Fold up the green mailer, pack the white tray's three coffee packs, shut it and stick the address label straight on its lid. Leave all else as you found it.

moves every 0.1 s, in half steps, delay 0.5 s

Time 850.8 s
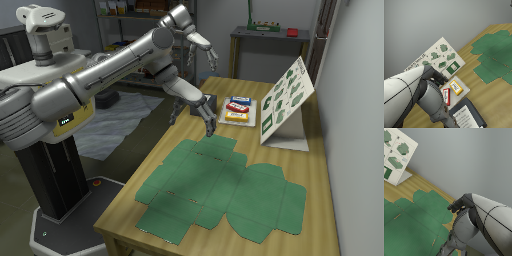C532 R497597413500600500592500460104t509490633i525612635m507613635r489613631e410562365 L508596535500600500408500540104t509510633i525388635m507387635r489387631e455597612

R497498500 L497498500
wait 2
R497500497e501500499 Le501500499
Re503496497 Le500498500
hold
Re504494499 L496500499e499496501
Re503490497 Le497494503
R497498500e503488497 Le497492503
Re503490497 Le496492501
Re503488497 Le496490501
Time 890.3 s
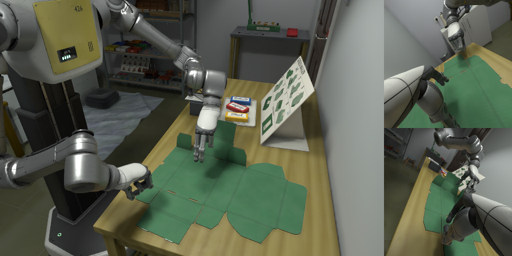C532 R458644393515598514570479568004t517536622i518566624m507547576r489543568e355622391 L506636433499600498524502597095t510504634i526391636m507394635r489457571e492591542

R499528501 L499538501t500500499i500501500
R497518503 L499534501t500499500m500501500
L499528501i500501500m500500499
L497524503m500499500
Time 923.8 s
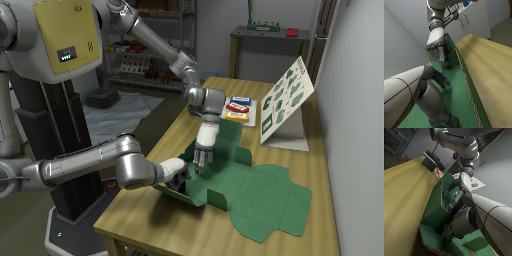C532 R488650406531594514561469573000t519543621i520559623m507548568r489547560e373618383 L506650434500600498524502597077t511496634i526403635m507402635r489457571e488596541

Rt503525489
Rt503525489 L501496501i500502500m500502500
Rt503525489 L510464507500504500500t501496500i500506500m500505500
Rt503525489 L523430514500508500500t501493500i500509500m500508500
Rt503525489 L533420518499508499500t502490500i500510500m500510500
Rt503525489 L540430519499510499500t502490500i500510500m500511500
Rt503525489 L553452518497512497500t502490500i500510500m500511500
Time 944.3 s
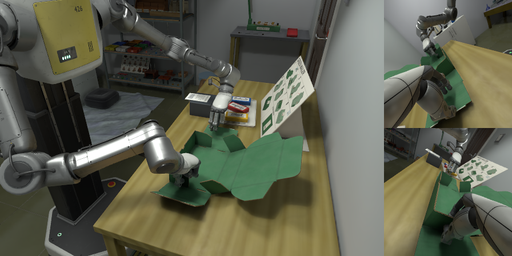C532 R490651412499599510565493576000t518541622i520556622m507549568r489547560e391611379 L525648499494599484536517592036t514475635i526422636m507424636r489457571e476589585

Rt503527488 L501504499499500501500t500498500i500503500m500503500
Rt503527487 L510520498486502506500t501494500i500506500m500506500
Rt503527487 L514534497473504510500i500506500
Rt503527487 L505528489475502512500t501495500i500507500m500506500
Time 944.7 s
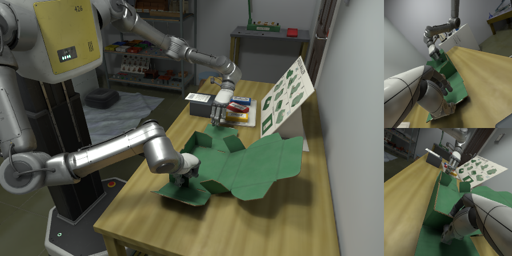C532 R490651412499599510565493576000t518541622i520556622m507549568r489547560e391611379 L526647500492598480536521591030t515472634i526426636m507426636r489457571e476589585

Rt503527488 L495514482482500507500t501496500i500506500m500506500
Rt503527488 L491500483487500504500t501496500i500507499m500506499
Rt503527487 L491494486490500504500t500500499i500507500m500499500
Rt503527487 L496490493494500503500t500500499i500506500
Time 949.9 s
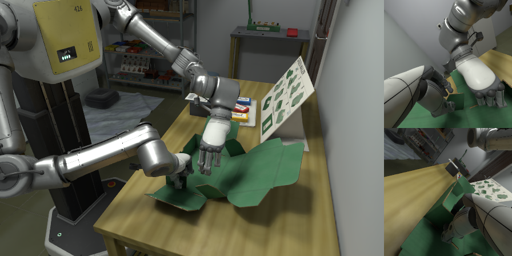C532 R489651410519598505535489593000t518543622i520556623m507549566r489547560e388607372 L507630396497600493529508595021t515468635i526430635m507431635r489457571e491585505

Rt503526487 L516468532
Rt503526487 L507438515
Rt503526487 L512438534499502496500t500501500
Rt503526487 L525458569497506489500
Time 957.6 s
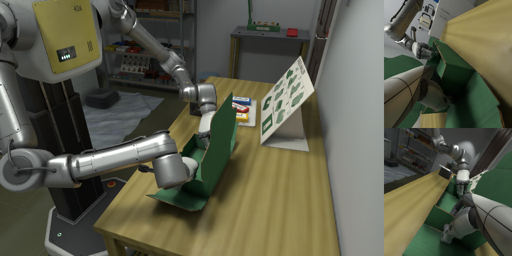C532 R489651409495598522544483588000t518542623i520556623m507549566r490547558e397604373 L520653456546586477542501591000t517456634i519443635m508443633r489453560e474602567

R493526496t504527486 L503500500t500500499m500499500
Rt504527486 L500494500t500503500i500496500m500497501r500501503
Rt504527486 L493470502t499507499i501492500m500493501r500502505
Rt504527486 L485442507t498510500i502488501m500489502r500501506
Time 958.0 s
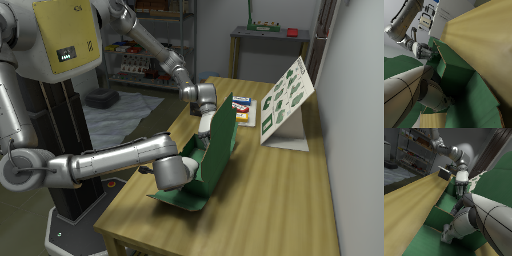C532 R489651410495597525544480588000t518542623i520556623m507549567r490547558e397604374 L520653456546586478542501591000t517459635i520442635m508442633r489453560e474602567

Rt504527486 L482428510500500503500t498511500i502488500m500488501r500501506
Rt504527486 L486426517502498510500t498510500i502487500m500488500r500501505
Rt504527486 L501434534505496527500t498510500i502488500m500489500e533450526
Rt504527486 L516444552506494545500t499508500i503491500m499492500r500501502e544430529
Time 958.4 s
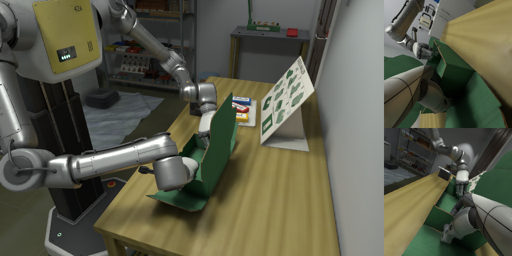C532 R489651410495597524544480588000t518542623i520556623m507549567r490547558e397604373 L520650456545587478542501591007t517462634i520439635m507438634r489455563e475601568

Rt504527486 L526454562507494556500i503497500m499497500e546422528
Rt504527486 L534460569505496558500e539430523
Rt504527486 L541470581499498547500e519448529
Rt504527486 L545480594492502534500e499466535
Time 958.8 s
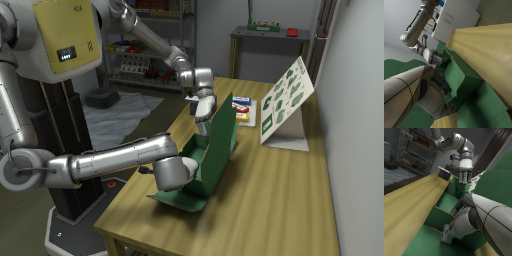C532 R489651410495597525544480588000t518542623i520556623m507549567r490547558e397604373 L517635462537591480540504592036t514475634i523422635m507422635r489456570e479593574

Rt504527486 L547490601485504521500
Rt504527486 L548498602480506514500
Rt504527486 L547502604479506510500
Rt504527486 L547502598482506507500
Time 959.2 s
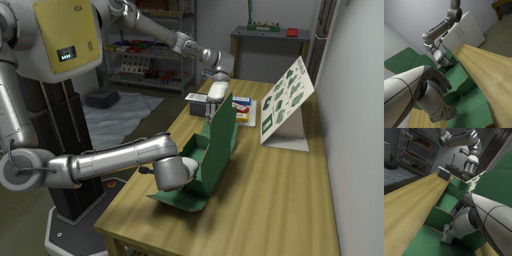C532 R489651410495597525544480588000t518542623i520556623m507549567r490547558e397604373 L522627477501599483534516593044t514480634i526419635m506419635r490457571e486579581

Rt504527486 L531502563489504506500
Rt504527486
Rt504527486
Rt504527486 L500500497
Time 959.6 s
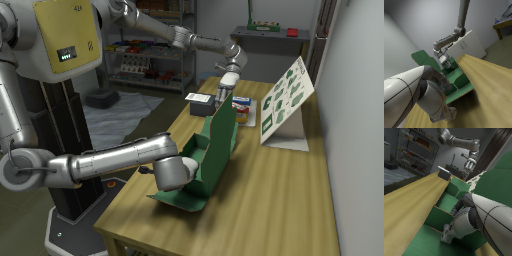C532 R489651410495597525544480588000t518542623i520556623m507549567r490547558e397604373 L532625500489595469535533588044t514480634i526419635m506419635r490457571e482577589

Rt504527486 L500504497
Rt504527486 L496534490497502500500
Rt504527486 L491570480493502502500
Rt504527486 L490588473490504504500
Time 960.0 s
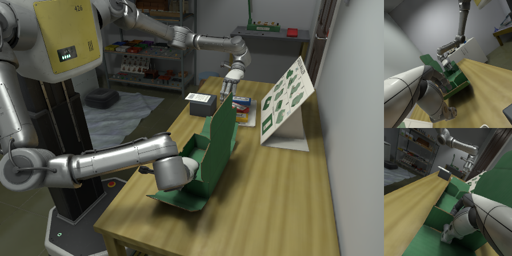C532 R489651410495597525544480588000t518542623i520556623m507549567r490547558e397604373 L535625508486592464535538585044t514480634i526419635m506419635r490457571e482577589

Rt504527486 L488586472490504504500e502544452
Rt504527486 L482564464
Rt504527486 L478538454
Rt504527486 L475518445504500499500
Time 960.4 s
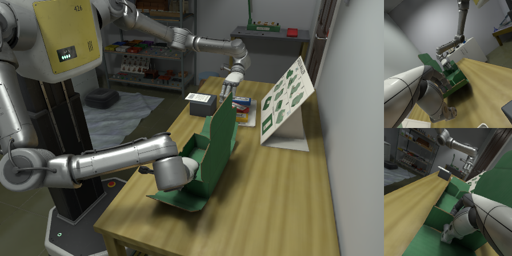C532 R489651410495597525544480588000t518542623i520556623m507549567r490547558e397604373 L534633506485591462536541584044t514480634i526419635m506419635r490457571e481582586

Rt504527486 L476504444
Rt504527486 L482492458490500504500
Rt504527486 L488482475478500509500
Rt504527486 L488472475482500507500
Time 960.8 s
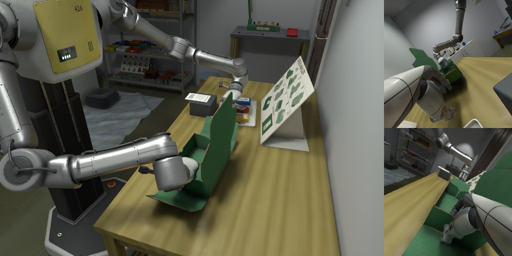C532 R489651410495597524544480588000t518542623i520556623m507549567r490547558e397604373 L531647498482589458536545581044t514480634i526419635m506419635r490457571e480590577

Rt504527486 L485462463
Rt504527486 L479460452
Rt504527486 L477464447e507494498
Rt504527486 L475472445
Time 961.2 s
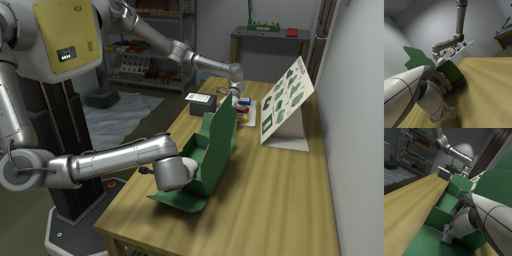C532 R489651409495597525544480588000t518542623i520556623m507549567r490547558e397604373 L527646489479586453535552578044t514480634i526419635m506419635r490457571e479593574

Rt503526486 L475478445m501499501
Rt503526486 L474490444
Rt503527486 L477496447m501498501
Rt503527486 L485500463i500499500
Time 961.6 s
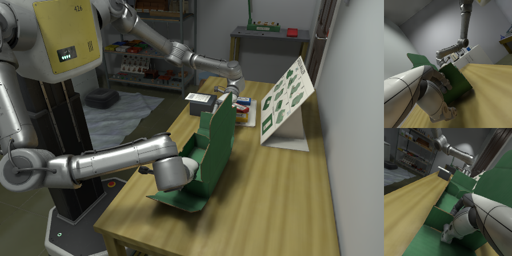C532 R489651409495597525544480588000t518542623i520556623m507549567r490547558e397604373 L523638479478584450535554577044t514480634i526419635m506420635r490457571e479593574

Rt503527486 Lm500498500
Rt504527486 Li500496500
Rt504527486 Lm499497500
Rt504527486 L499502496i500495501
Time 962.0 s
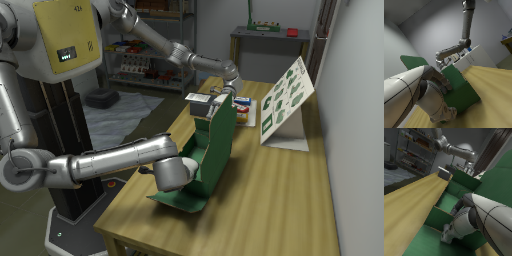C532 R489651409495597525544480588000t518542623i520556623m507549567r490547558e397604373 L517635468478584450534554576043t514480634i526422635m507420635r490457571e480594571

Rt504527486 L494504483
Rt504527486 L488508469i500495501
Rt504527486 L490512468i501493501m500498501
Rt504527486 L491516475
Rt504527486 L491520480503500500500
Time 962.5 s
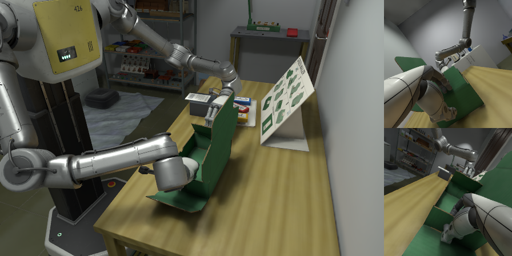C532 R489651409495597525544480588000t518542623i520556623m507549567r490547558e397604373 L517635466478584450535555576044t514480634i525421635m507419635r490457571e480595570

Rt504527486 L490522482504500499500i500501500
Rt504527486 L493522485510500496500i500503500
Rt504527486 L494520489515500493500m501499501
Rt504527486 L497514494e513488498
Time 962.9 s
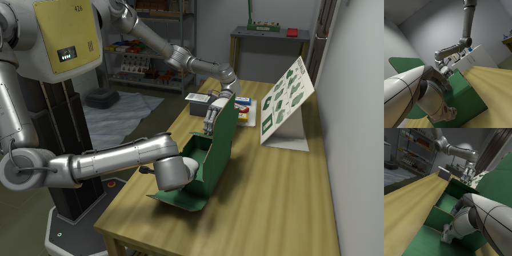C532 R489651410494597524544480588000t518542623i520556623m507549567r490547558e397604373 L515636462478584450535555576046t514480634i526417636m506419635r490457571e480597567

Rt504527486 Li500501500e507492498
R491526497t504527486 L500504500503500500500m500502501
Rt504527486 Li499501499m500502500
Rt504527486 L499504499m500503500
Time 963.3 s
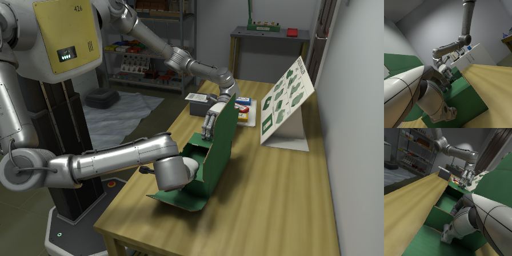C532 R489651410494597524544480588000t518542623i520556623m507549567r490547558e397604373 L513640458479586454536551578047t514480634i526417636m506417635r490457571e481597565

Rt504527486
Rt504527486 L500508497t501496500i500499500m500502499
Rt504527486 L499516496t501495500
Rt504527486 L499524501505500486500
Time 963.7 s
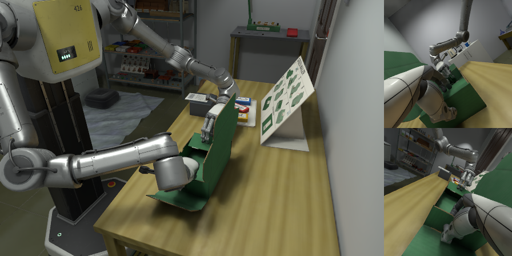C532 R489651410494597525544480588000t518542623i520556623m507549567r490547558e397604373 L513641458480588456536548580047t514480634i526418636m507416636r490457571e482596565

Rt504527486 L499532510509498467500t500499500m499500500
Rt504527486 L497530511511498457500t500494499i500503500m499504500
Rt504527486 L496522504512496459500t500495499i500504500r500500498
Rt504527486 L497514500511494460500t500494499i500505500r500499498
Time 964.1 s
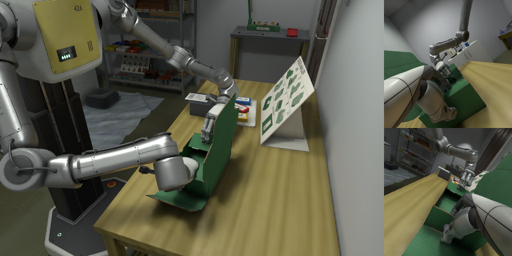C532 R489651410494597525544480588000t518542623i520556623m507549567r490547558e397604373 L513642458481588456536548580044t514478634i525418635m507417635r490457571e481596564

Rt504527486 L497510497511494463500t500495499i500505500m500504499r500499497
Rt504527486 L499506499508494472500t500494499i500506500m500504499
Rt504527486 L500504500507494484500t500494499i499506499m500505499r500500498
Rt504527486 L501504499507496490500t500494499i499506499m500505499
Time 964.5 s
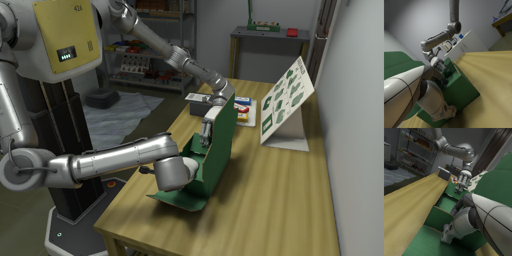C532 R489651409494597525544480588000t518542623i520556623m507549567r490547558e397604373 L514647459502592462545533583039t515473634i525417635m506419635r490457571e479596570

Rt504527486 L501504499507496490500t500494498i499507499m500505499
Rt504527486 L501502501503498494500t500493498i500507499m500505499r500500499
Rt504527486 L501502501497502500500t500492498i500506499m500505499r500499498
Rt504527486 L501502501494502503500t500491498i500506499m500505499
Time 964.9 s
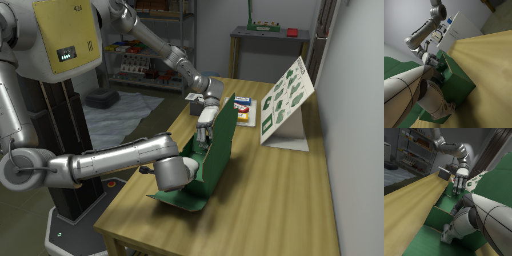C532 R489651409494597525544480588000t518542623i520556623m507549567r490547558e398604373 L514649459525592468547517587028t516466633i526421635m506423634r489456568e476598572

Rt504527486 L501500501494502503500t500490497i499506499m500505499r500500498
Rt504527486 L501500501494502503500t500489497i499507499m500505499
Rt504527486 L501500499493504502500t500488496m500506499
Rt504527486 L500500497494502503500t500487496i499506499m500506498
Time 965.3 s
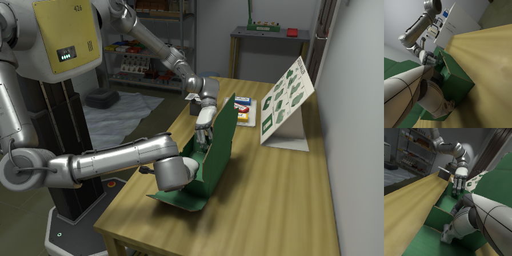C532 R489651409494597525544480588000t518542623i520556623m507549567r490547558e397604373 L514649459530591471546513588019t517462632i525426634m507428634r489456566e475598572

Rt504527486 Lt500486495i499506499m500506498
Rt504527486 Lt500484495i500506499m499506498
Rt504527486 Lt500483494i500506499m499506498
Rt504527486 Lt500481493m499507498r500499499
